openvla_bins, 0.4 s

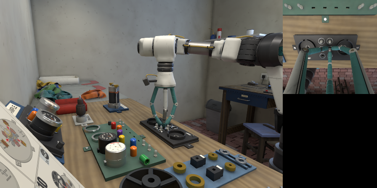R 87 115 668, -1 98 20, 4 -20 98, 13, tips 0 -13 199, 11 7 200, -11 7 199. Camera 1126, 1 -98 -20

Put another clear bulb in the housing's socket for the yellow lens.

128 124 127 128 128 128 28 128 128 128 128 128 128 128 128 128
